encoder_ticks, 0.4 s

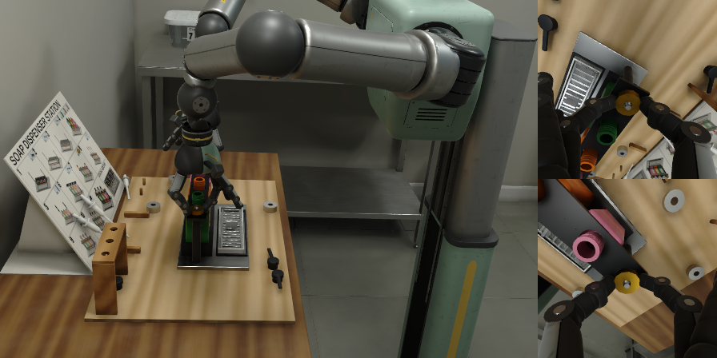R joints 116 20 -131 107 -54 14 -150, 505 -123 154, 0 0 -100, 79 -62 0, 23, tips 0 -22 144, 23 97 134, 0 19 146, -23 97 134. L joints 104 28 -113 105 -71 7 12, 504 127 154, -1 0 -100, 90 43 -1, 22, tips 0 22 144, 23 -85 142, 0 -18 146, -23 -83 143. Torso joints 837. Base. Camera 455 1258 764, -8 -90 -43, -100 6 6
3365,2279,557,3264,1436,2213,347,23,0,-22,144,23,97,134,0,19,146,-23,97,134,3227,2361,758,3241,1245,2133,2179,22,0,22,144,23,-85,142,0,-18,146,-23,-83,143,837,0,0,2048

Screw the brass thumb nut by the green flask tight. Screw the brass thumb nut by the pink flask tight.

3309,2318,638,3255,1356,2176,880,7,0,-7,138,23,89,140,0,-4,136,-23,86,141,3279,2338,683,3251,1310,2160,1584,7,0,7,139,23,-85,142,0,3,137,-23,-81,144,838,0,0,2048
